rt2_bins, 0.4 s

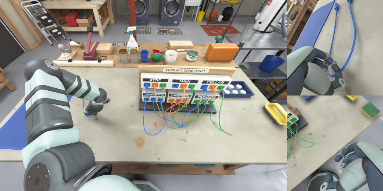R 461 -333 349, -19 80 -58, 58 -38 -72, 19, tips 14 17 91, 14 61 92, 5 36 62, -8 34 56. L 305 529 17, 0 1 -100, 9 -100 -1, 0, tips 15 -31 91, 17 -43 92, 5 -38 53, -9 -36 47. Base. Head 31 49. Camera 121 41 678, 56 34 -75, 52 -86 0

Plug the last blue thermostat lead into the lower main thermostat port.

0 128 128 128 128 128 128 194 128 128 128 128 128 128 128 128 128 128 128 128 100 100 127 128 128 129 255 128 128 128 128 128 128 128 128 128 128 128 128 128 128 128 128 128
